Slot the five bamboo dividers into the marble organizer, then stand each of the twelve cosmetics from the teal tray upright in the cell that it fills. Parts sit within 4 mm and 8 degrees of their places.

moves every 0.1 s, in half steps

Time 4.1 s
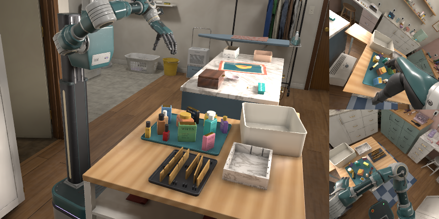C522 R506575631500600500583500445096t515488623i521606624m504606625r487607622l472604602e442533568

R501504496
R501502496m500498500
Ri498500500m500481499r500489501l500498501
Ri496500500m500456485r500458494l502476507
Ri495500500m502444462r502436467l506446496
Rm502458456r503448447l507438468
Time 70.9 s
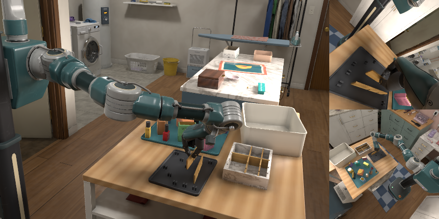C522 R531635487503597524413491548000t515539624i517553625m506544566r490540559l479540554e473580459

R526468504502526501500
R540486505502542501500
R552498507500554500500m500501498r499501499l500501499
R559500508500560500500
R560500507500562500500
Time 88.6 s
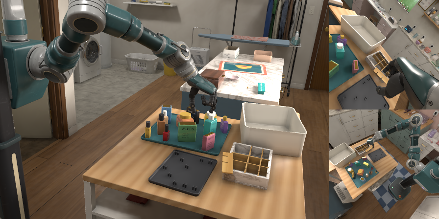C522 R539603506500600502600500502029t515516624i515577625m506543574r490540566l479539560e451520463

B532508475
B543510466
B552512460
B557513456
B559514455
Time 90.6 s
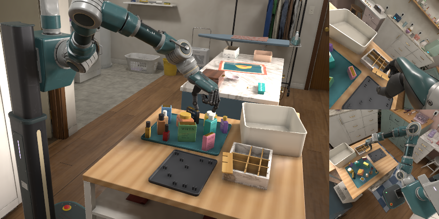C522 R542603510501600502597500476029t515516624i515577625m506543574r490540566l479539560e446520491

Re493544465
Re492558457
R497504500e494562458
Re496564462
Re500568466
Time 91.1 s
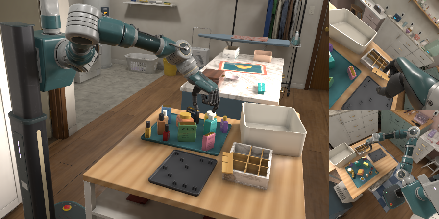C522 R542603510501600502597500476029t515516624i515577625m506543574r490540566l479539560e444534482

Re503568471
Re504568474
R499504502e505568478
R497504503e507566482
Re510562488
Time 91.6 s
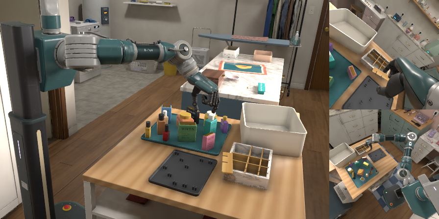C522 R542603510501600502597499476029t515516624i515577625m506543574r490540566l479539560e444552475

hold
hold
hold
hold
R508508494
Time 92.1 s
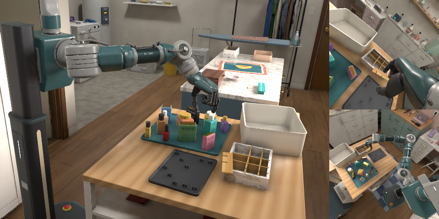C522 R542603510501600501597499476029t515516624i515577625m506543574r490540566l479539560e444556474

R520518483
R538534464
R554548449
R566562438498498499500
R570568436
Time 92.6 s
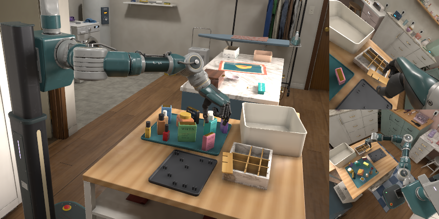C522 R554612500501600501597500476029t515516624i515577625m506543574r490540566l479539560e450559475

R557570446
R541570461e539528513
R521570479497500497500e525526508
R508568494
R500562500
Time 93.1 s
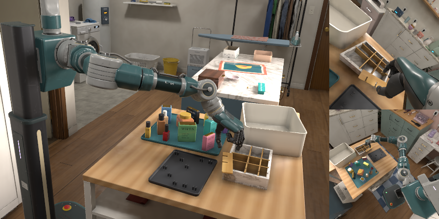C522 R563630491501600500597499477029t515516624i515577625m506543574r490540566l479539560e458565478

R499556502
R499540502
R499526504
R497512503
hold
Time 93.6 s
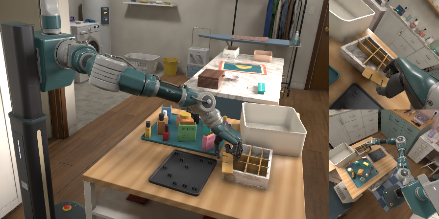C522 R564640491502600500597498477029t515516624i515577625m506543574r490540566l479539560e461566479

hold
hold
R500510503
R500518503
R500522503
R500518503500500497500t500503500i500497500
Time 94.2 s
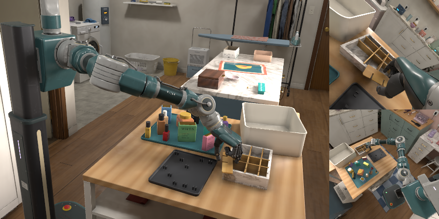C522 R564642491501600500597499477029t515516624i515577625m506543574r490540566l479539560e462567479

Rt500505500i500495500
R497504503i500495500
Rt500504500i500495500
Rt500504500i500495500
Ri500495500
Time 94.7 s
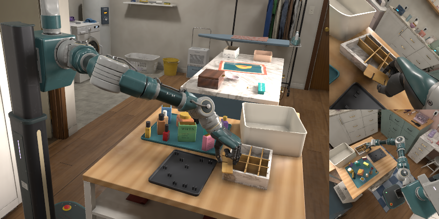C522 R564644491503600500597497477020t515522624i515571626m506543574r490540566l479539560e462567479

Rt500501500i500499500
Rt500503499i500495499l500500499
Rt500508498i501491498m500500497r500500498l500500498
Rt501511498i502488497r500500497l501500497
R499498502m500500497r500500497
R499488502t501512498m500500497r500500497l501501497
R499478502m500500497r500500497
R500474500500508500500m500500497l500500498
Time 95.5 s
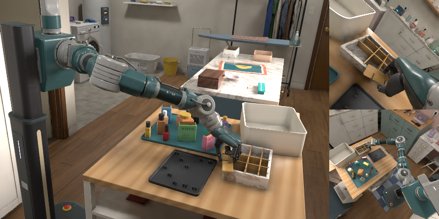C522 R564641491503600500597497477018t515523624i516569625m506543569r490540561l479540555e461566479

R498478496500520500500m500500497r500500497l500500498
R502488491500538500500
R503498487500552500500m500500497r500501497l500501498
R505502485500562500500e537510518
R506502484497568500500e543514524
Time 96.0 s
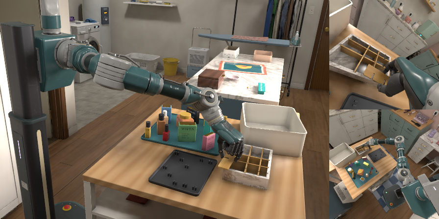C522 R565638488502600500583498444018t515523624i516569625m506544565r490541558l479540553e465566481

R506500484497570500500m500501498r500501499l500501498
R506500484498570499500
R504500483498568499500
R504500483499568502500t502511498m500501499r499501499
R504500483499568502500
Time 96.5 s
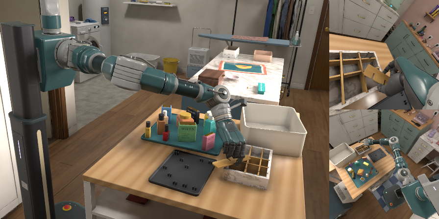C522 R567638483502600497534497406019t515523624i516569625m506545563r490542557l478541551e477569489

R506502484499570502500
R506502484499570502500
R505500485497568500500
R503500484497562500500
R502500486500552500500
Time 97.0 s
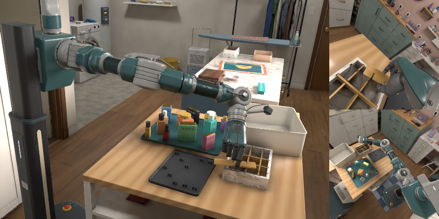C522 R568638478499600496474496403019t516523624i516569625m506545563r490542556l478541551e492573506

R501504490500536500500
R497506495498520499500
R494504498497508500500
hold
hold
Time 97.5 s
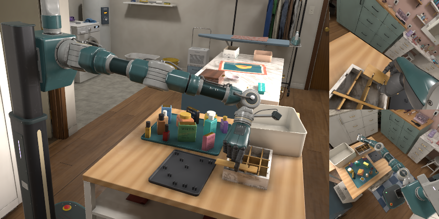C522 R569639477498600496457496410019t516523624i516569625m506545563r490542556l478541551e499577517

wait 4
R492498501
hold
hold
R493500502
hold
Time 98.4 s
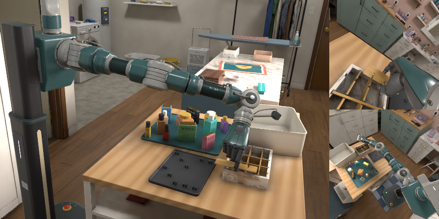C522 R569639477498600496457495410019t516523624i516569625m506545563r490542556l478541551e498577516

R493502499503498500500
R494506498504494501500
R494510498506492502500
R496510499
R494510500
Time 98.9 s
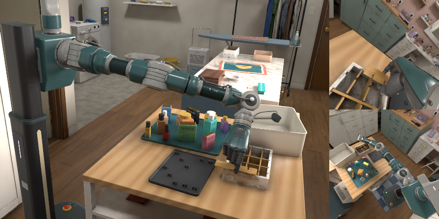C522 R569641476497600499461498408019t516523624i516569625m506545563r490542556l478541551e498577516

R493510502
R493510502t500512498r500501500
R493510502
R494510500
R494510500
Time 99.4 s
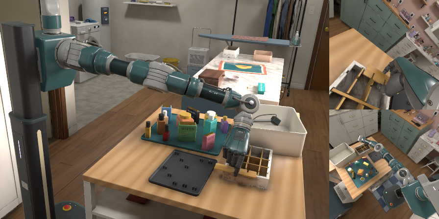C522 R569644476497600499461498408019t515523624i516569625m506545563r490543556l478541551e499579517

R493510502
Ri501489498
Rt500504499i500495499
Rt500503499i500496499
Rt500504499i500496499
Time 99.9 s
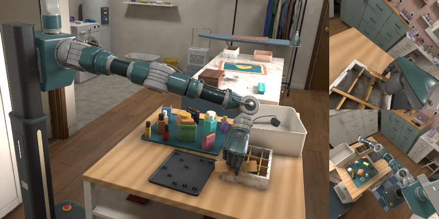C522 R569645476497600499461498408001t516535622i517557623m506545562r490543556l478541551e499580518

hold
Ri500496500
Rt500505499
Ri501496499
Rt500506499i501495499
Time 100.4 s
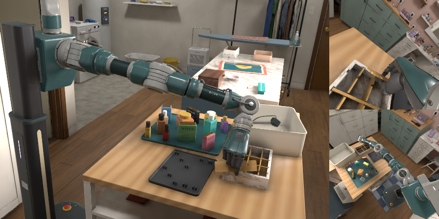C522 R569645476497600499461498408000t516535623i517556623m506545562r490543556l478541551e499580518

hold
Rt500506499
Rt500507498i501494498
hold
Rt500508498i501493498
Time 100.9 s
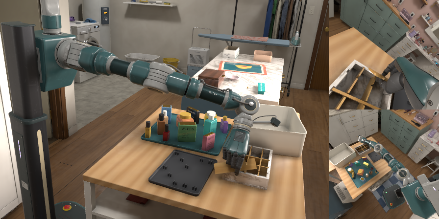C522 R569645476497600499461498408000t516535623i517555624m506545562r490543556l478541551e499580518

hold
hold
hold
Rt500509498i501493498
Rt500507498i500494498
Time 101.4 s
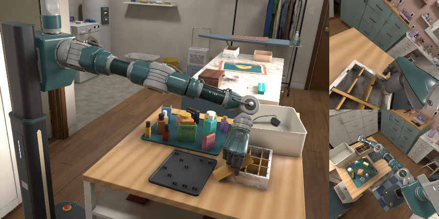C522 R569645476497600499461498408000t516536624i517555624m506545562r490543556l478541551e499580518

R495500503t500503499i500498499
R495502506t500500499i500499500
R496502507t500499500i501500500
R496500507
R495500509t500499500i500499499
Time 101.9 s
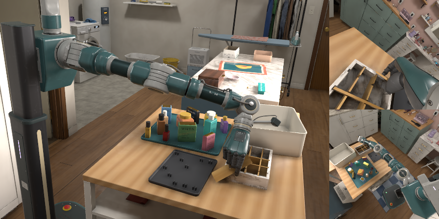C522 R569645477497600499461498408002t516535623i517558625m506545563r490543556l478541551e500580519

R495500509t500498500i500499499
R496500507t500496500i499502499
R495500509t500498500i500499499
R495500509t500494501i500505499m500499503r500499502l500499502
R496498507t500497500i500503499m500498504l500499504
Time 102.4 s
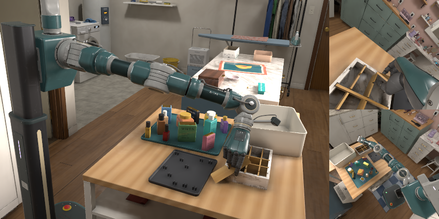C522 R570645478497600499461498408010t516530624i516565625m506545564r490542557l478541552e500580519

R495500509t500493501i499508500m500499507r500498506l500499503
R493500508t500496500i499505500m500499507r500499504l501499505
R493500505t500493501i499507500m500500506
R496498505t500496500i500503500m500500504r500500502l500500503
R495498506t500495500i500503500r500500502l500500502
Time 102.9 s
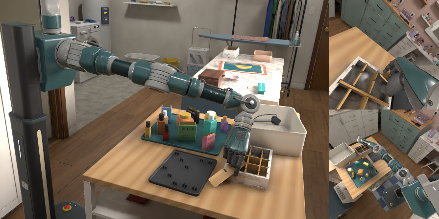C522 R571645480497600499461498408021t515522624i515574625m506543573r490541563l478540557e500581521

Rt500496500i500501501m500500502r500500502
R492500503t500495500i500502501r500500502
R493500505r500500502l501500501
R495500506t500498500i500501500
Rr500499501
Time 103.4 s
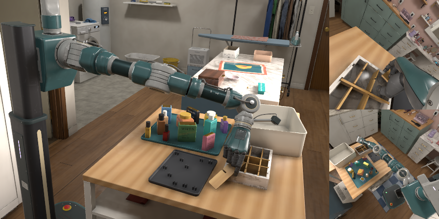C522 R571645481497600499461498408027t515517624i515576626m506543574r490541565l479540559e501581522

hold
hold
hold
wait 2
R492498501
hold
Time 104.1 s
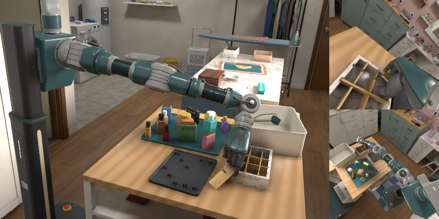C522 R571645481497600499461498408028t515517624i515577626m506543574r490540566l479540559e501581522

hold
hold
R494494498
R495490496
R497482497
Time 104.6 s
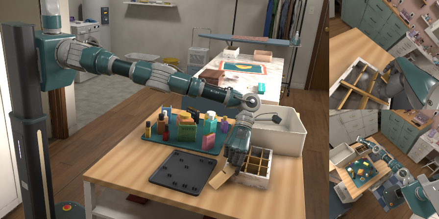C522 R571644480497600499461498408027t515517624i515576626m506543574r490540566l479540559e501581523

R496476499
R493474499
R490472499
R492458501
R492442501t500499500i500501500
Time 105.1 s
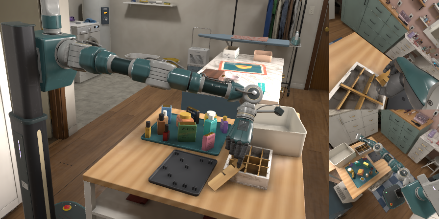C522 R572635479497600499461498408027t515517624i515576626m506543574r490540566l479540559e500577520

R489440501500496497500
R484452500501490493500
R480472493503480487500
R477488490506472481500
R472498487508464475500
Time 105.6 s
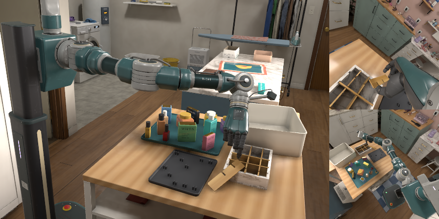C522 R569626478508600501476503403029t515516624i515577626m506543574r490540566l479540559e488572501

R468500485512456471500
R465500483516450469500e387540411
R465500483519448469500
R467506483522448471500
R469504481523448473500
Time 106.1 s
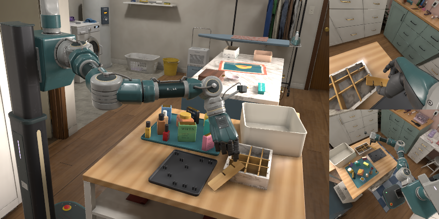C522 R561626474528593525523519404029t515516624i515577626m506543574r490540566l479540559e460580479

R470504480526450475500
R473504479527450478500
R477510480524456481500
R483518486520466486500
R490532494515478492500
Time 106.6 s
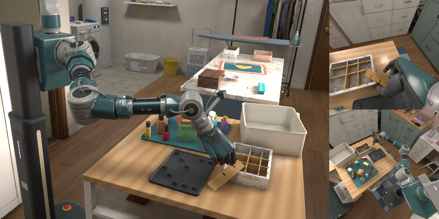C522 R556628470527580554560530426029t515516624i515577626m506543574r490540566l479540559e444590475

R494548500508488497500
R496560502
R499560502
R499550502
R499534502
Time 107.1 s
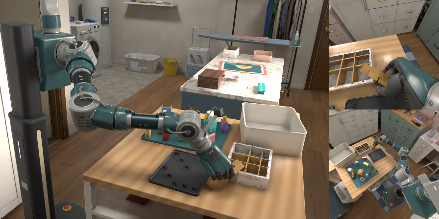C522 R555641470525578557562531428029t515516624i515577626m506543574r490540566l479540559e444597476

R499520502
hold
hold
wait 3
R502502504
R506502505
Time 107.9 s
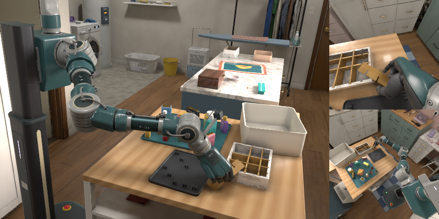C522 R555643470526578556562531428029t515516624i515577626m506543574r490540566l479540559e444598477

hold
hold
hold
R503506500494506500500e507500501
R504512498490512502500
